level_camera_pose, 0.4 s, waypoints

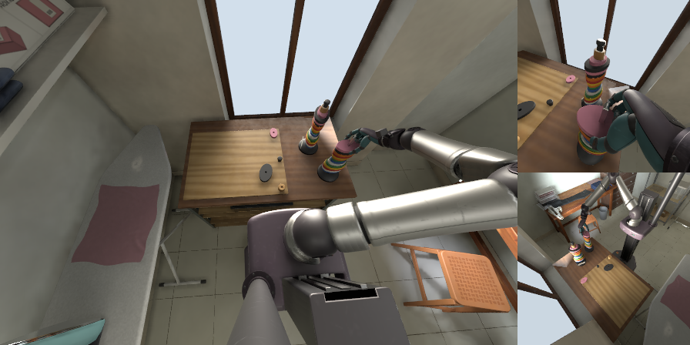R 411 640 471, -42 91 -3, -6 0 100, 41, tips 16 10 125, 15 87 126, 7 45 63, -10 43 56, -22 42 51. Base. Camera 1712, 0 89 46, 100 0 0
R603660368458591497494500600041t500500500i500500500m500500500r500500500l500500500 B500500500

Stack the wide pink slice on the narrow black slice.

R603661368457590497494500600026t501516498i501484499r500499499
